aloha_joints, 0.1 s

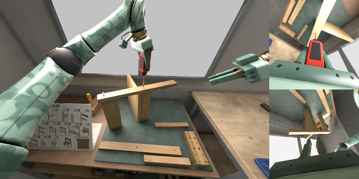R joints 84 49 -49 88 -95 102 116, 516 -192 469, 10 77 -63, -97 21 10, 20. L joints 106 18 -66 66 -137 127 137, 578 92 484, 20 -22 -95, 74 67 0, 42. Torso joints 367. Base. Head 16 37. Camera 138 23 649, 77 22 -59, 27 -96 0
[1.850, 0.315, -1.152, 1.160, -2.398, 2.213, 2.396, 0.38, 1.472, 0.862, -0.860, 1.539, -1.657, 1.772, 2.021, 0.18, 0.367, 0.000, 0.000, 0.000, 0.273, 0.638]

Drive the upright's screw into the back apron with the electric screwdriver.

[1.828, 0.312, -1.156, 1.153, -2.392, 2.203, 2.380, 0.29, 1.476, 0.858, -0.863, 1.530, -1.658, 1.775, 2.017, 0.18, 0.367, 0.000, 0.000, 0.000, 0.273, 0.638]
